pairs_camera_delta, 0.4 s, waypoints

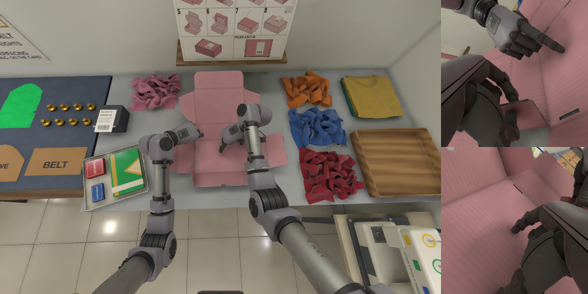R 48 -4 814, 0 38 93, -96 25 -10, 61, tips 14 -5 124, 25 99 125, 5 44 74, -11 40 66, -27 38 60. L -111 -51 782, 11 -12 99, -93 34 14, 0, tips 10 -38 108, 21 -49 109, 5 -45 62, -12 -43 55, -28 -40 51. Base. Head 0 69. Camera 1571, 0 -37 -93

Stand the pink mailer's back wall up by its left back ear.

R: position x=+0 y=+14 z=+12 rotation rx=+0.1 ry=+1.3 rz=+0.3 grip=-2 thumb thumb_x=+4 thumb_y=+1 thumb_z=+1 index index_x=+0 index_y=-3 index_z=+1 middle middle_x=+0 middle_y=+0 middle_z=+0 ring ring_x=+0 ring_y=+0 ring_z=+0 little little_x=+0 little_y=+0 little_z=+0 | L: position x=+0 y=+19 z=+2 rotation rx=-1.0 ry=+0.2 rz=+0.2 thumb thumb_x=+8 thumb_y=-16 thumb_z=-9 index index_x=-1 index_y=+15 index_z=-12 middle middle_x=+0 middle_y=+0 middle_z=+1 ring ring_x=+0 ring_y=+0 ring_z=+0 little little_x=+0 little_y=+0 little_z=+0 | base forward=+0 left=+0 turn_left=+0.0 | head pan=-0.1 tilt=+0.0
